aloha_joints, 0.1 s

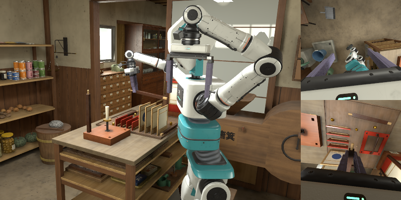R joints 139 69 -126 71 104 -115 29, 383 -543 253, -18 4 -98, -50 -86 5, 19. L joints 37 143 -1 104 -33 115 -111, 179 400 432, 0 0 -100, 87 -50 0, 128. Torso joints 394. Base. Camera 345 1310 604, -4 -97 -22, -100 3 3
[0.651, 2.488, -0.013, 1.815, -0.572, 2.014, -1.942, 1.00, 2.425, 1.206, -2.198, 1.241, 1.813, -2.015, 0.514, 0.15, 0.394, 0.000, 0.000, 0.000]

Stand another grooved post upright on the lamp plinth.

[0.651, 2.487, -0.014, 1.815, -0.572, 2.013, -1.942, 1.00, 2.490, 1.106, -2.183, 1.338, 1.822, -1.990, 0.665, 0.00, 0.394, 0.000, 0.000, 0.000]
